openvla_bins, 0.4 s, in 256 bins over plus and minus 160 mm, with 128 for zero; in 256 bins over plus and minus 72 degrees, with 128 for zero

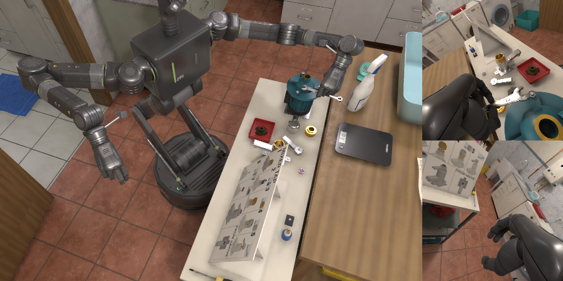R -312 117 1068, 3 69 72, 55 59 -59, 35, tips 15 22 125, 24 72 126, 6 72 125, -10 40 66, -21 39 60. L 453 -200 1310, -14 45 88, 42 -78 47, 2, tips 17 -34 106, 18 -57 109, 7 -45 63, -10 -43 56, -22 -42 51. Base. Camera 1976, -4 -57 -82

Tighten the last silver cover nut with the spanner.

128 128 128 128 128 128 95 128 128 128 128 128 128 128 128 128 128 128 128 128 128 128 130 134 141 128 128 129 0 128 128 128 129 129 127 128 128 128 128 128 128 128 128 128 128 128 128
